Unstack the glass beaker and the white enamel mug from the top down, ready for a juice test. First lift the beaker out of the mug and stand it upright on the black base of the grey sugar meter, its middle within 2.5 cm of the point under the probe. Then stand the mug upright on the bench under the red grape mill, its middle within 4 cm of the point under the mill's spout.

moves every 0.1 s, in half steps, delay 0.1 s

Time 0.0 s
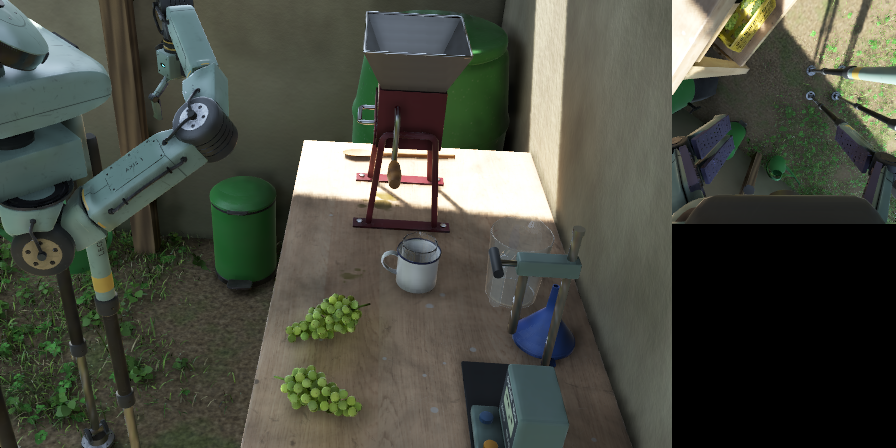C534 R418685639500600500424500434120e443656559

hold
R514502488500496498500
R534506471497488495500
R554510453494480493500
R571512439491474490500
R582514430493472487500
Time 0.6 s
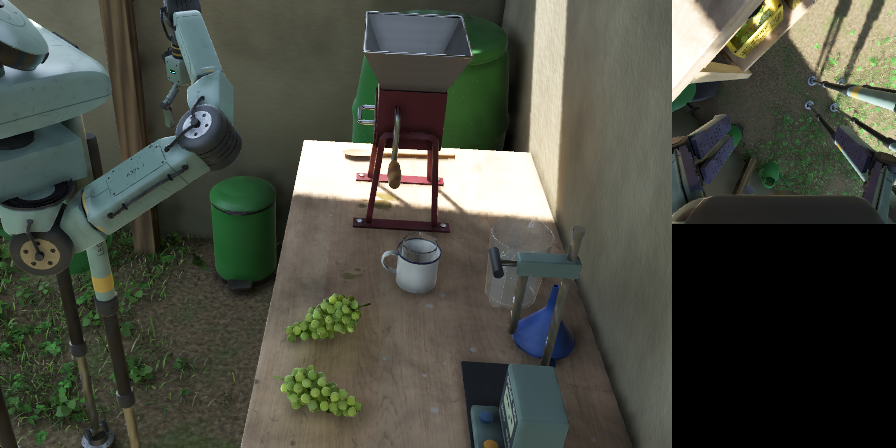C534 R427686631505600497432501426120e445658553

R581514428493472487500
R582514430493472487500
R582514430493472487500
R582512430494472485500e496498417
R583514430494472483500e490494412
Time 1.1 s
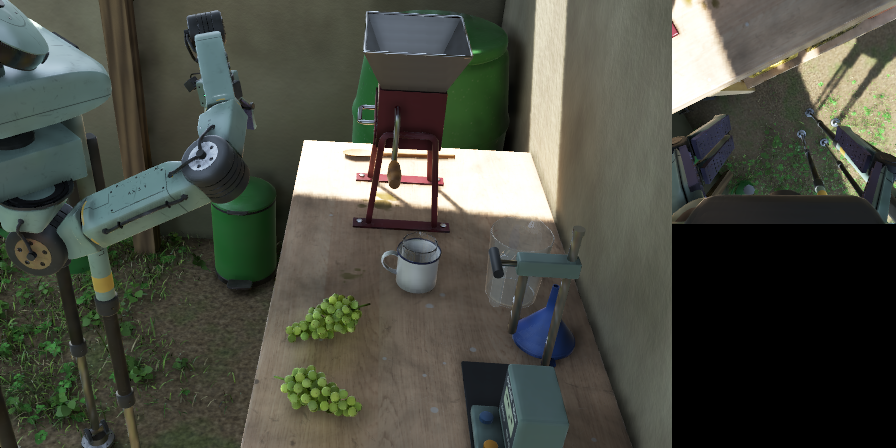C534 R450690612518598495455503411120e450664535

R580512433495474481500e495512421
R580512433497474480476e493518421
R583510430497476478500e483512414
R582508430498478476500e481518416
R582510432500478473500
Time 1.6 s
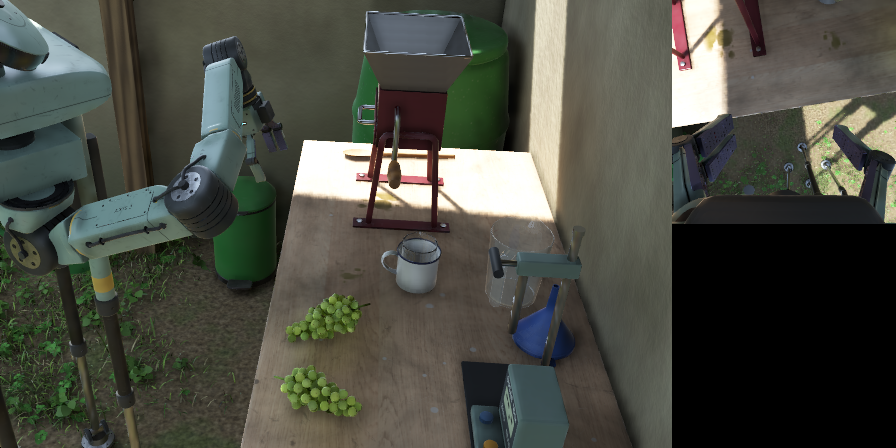C534 R474693590539592499481506402108e446667506

R583510430500478473500
R582506432501480471500
R582506432502480468500e469552415
R580506433504482468500e465558418
R580504433506484468500e462564423
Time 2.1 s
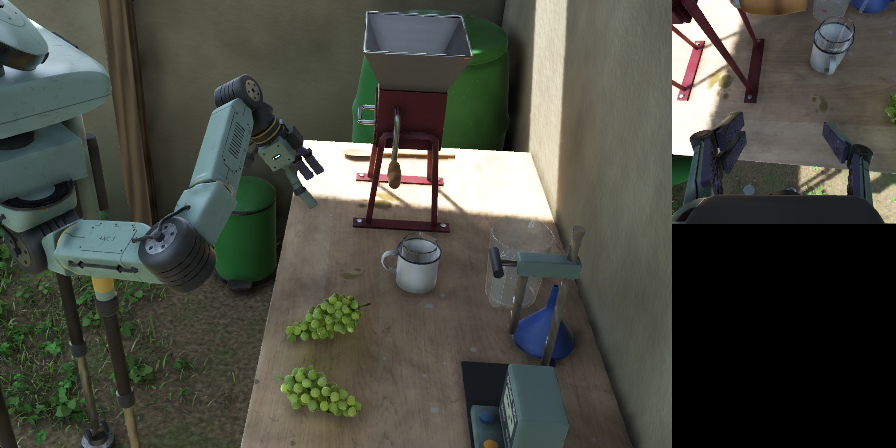C534 R495696573560580508501510400096e440676488

R579504435508486465500
R579504435510486465500
R579504435510486467500
R577504436513486468500e457586453
R573504438513488468500e463590466
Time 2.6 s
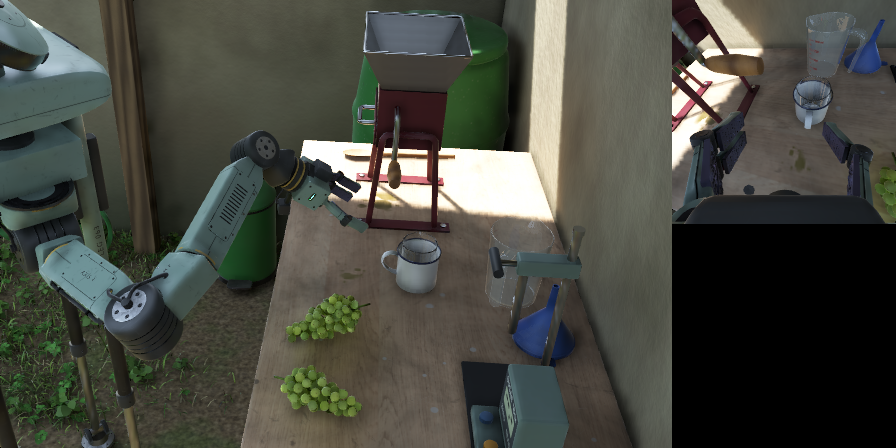C534 R516696555579557523519514403096e429695469

R566504444512490472500e467580475
R550504461509492479500
R534502473507494486500
R519502485504496493500
R507500494
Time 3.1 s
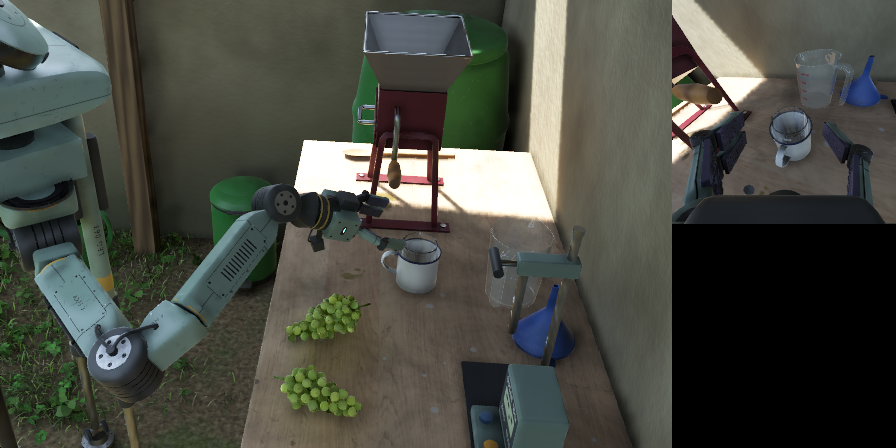C534 R530697543586538534530517406096e421712463

hold
hold
R502502501
R518512508
R534524514
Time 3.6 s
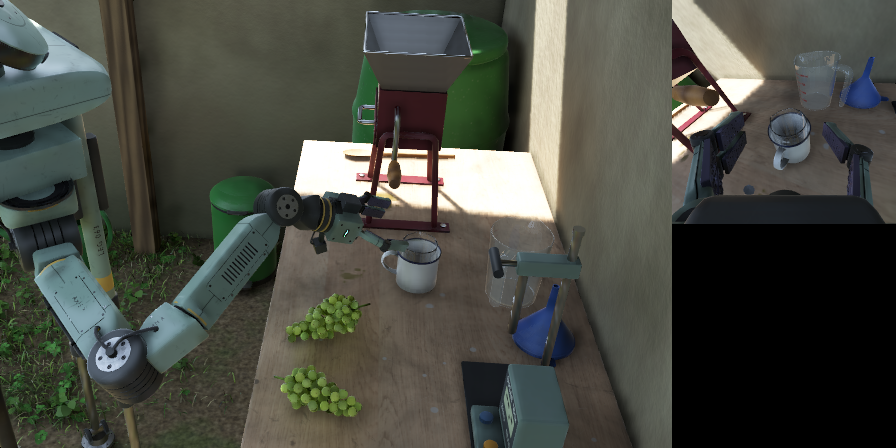C534 R531697543586537535530518406096e421713463

R548534517500502498500
R552538520
R546534519
R536526514
R527516508e517514518
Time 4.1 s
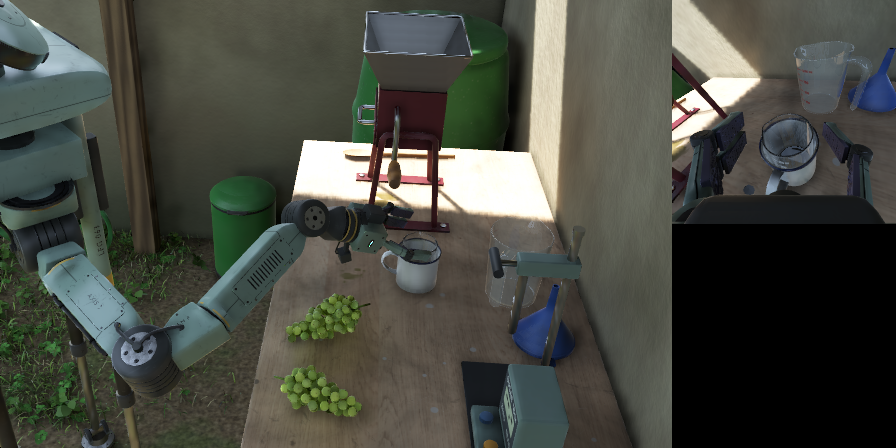C534 R545707548587537534530517406096e429716470

R520514507e512514514
hold
hold
R500500500
R500500500500500500466
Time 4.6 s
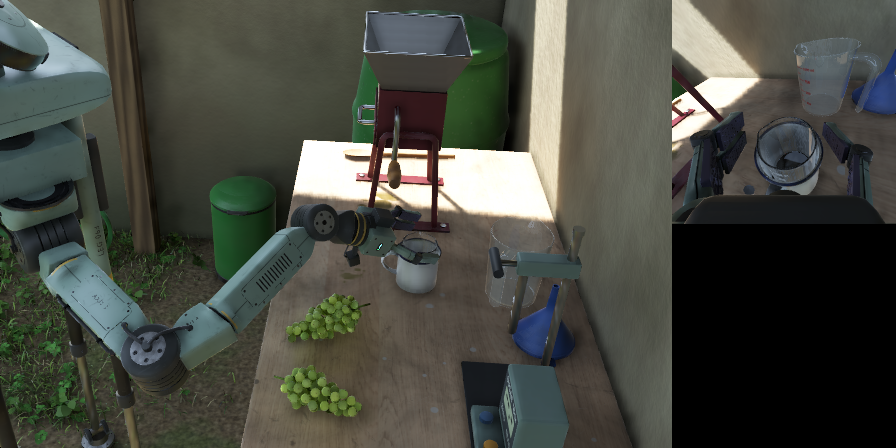C534 R547708549587536534530517406096e431718472

R500500500
hold
hold
hold
hold
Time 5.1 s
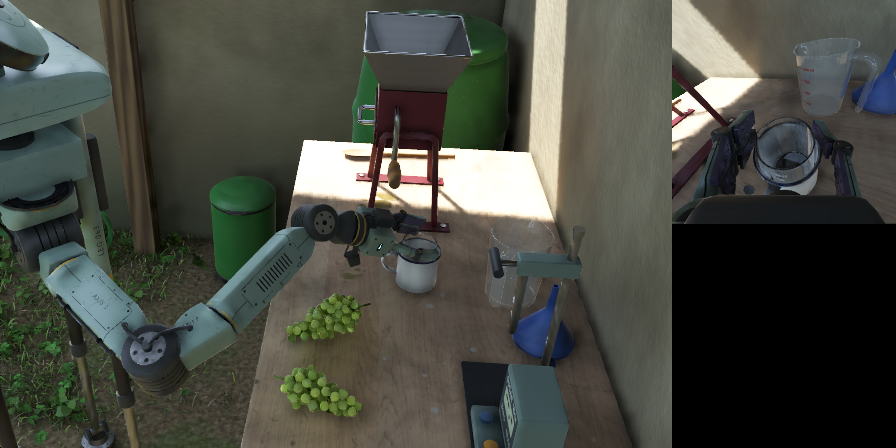C534 R547709549587536534530517406071e431718472

hold
hold
hold
hold
R500488500
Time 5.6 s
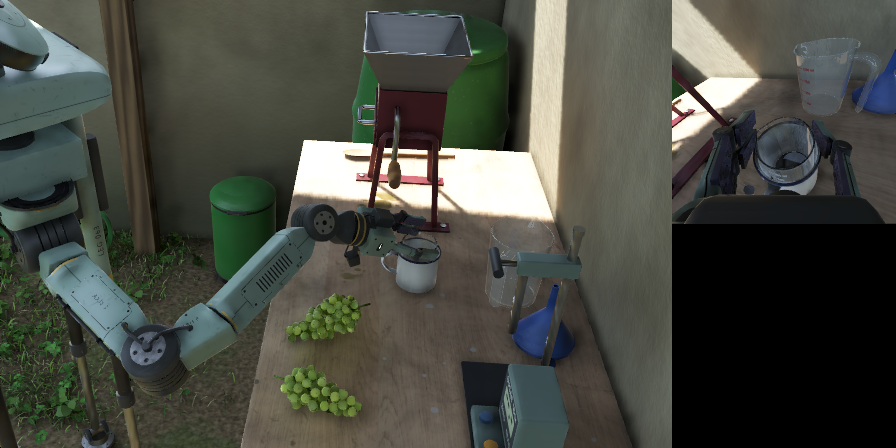C534 R547709549587536534530517406071e431718472

R500468500
R500444500
R500428500
R500426502
R500430500
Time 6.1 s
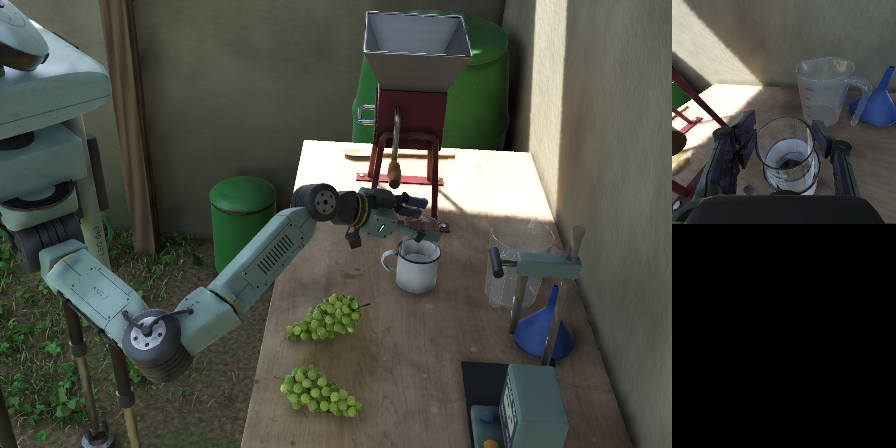C534 R547696549587536534530517406071e432711472

R500446500
R500460500502500500500e505482505
R500480500e505496505
hold
hold
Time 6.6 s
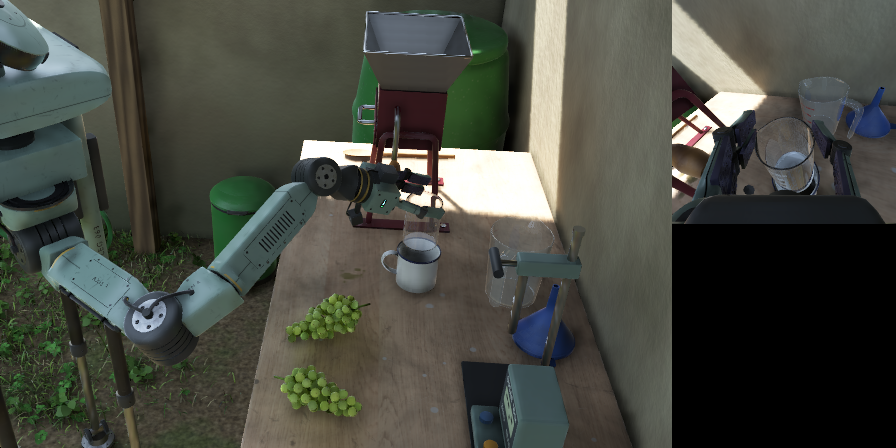C534 R547685549587536534530518406071e434703474

hold
R493500473500506500500
R488500443500514500500
R482498418500520500500
R480500402500524500500
R478500394500526500500
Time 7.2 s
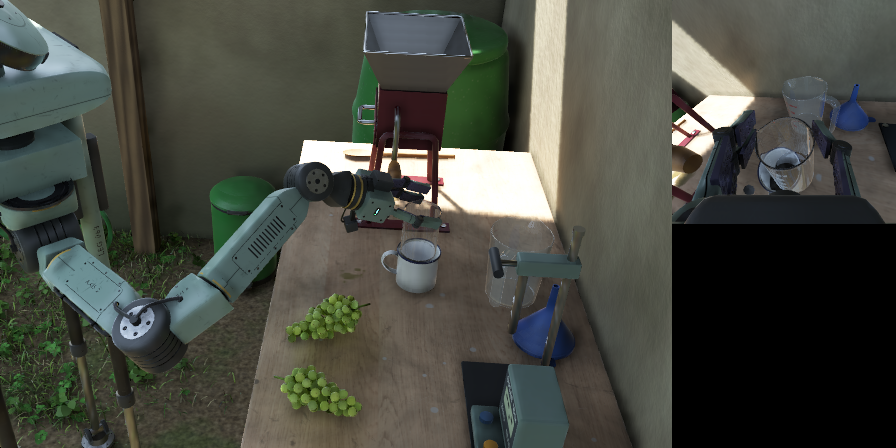C534 R544685535590536524519518403071e426703467

R477500392500528500500
R478500394498528500500
R478500396499526502500e463508476
R478500394500526502500e466516480
R484504395500526500500e466510480
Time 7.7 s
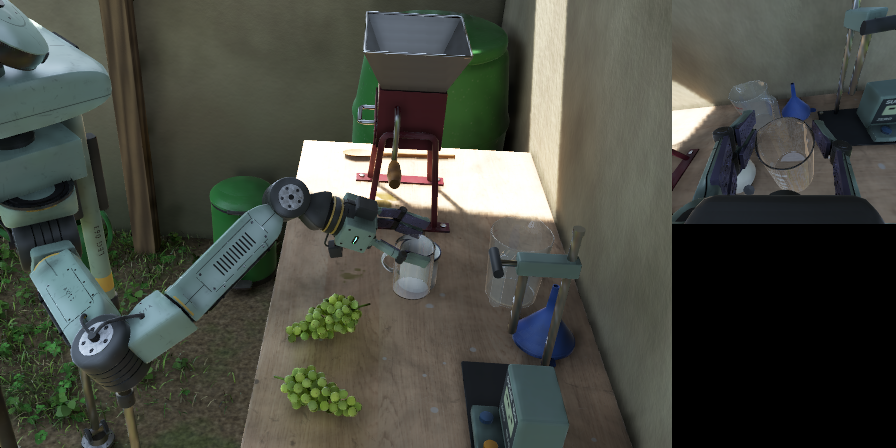C534 R538685506593537501494517402071e415705459

R501518403500524500500
R522534414500520500500
R547546439500514498500
R566560459
R576564473500502500500
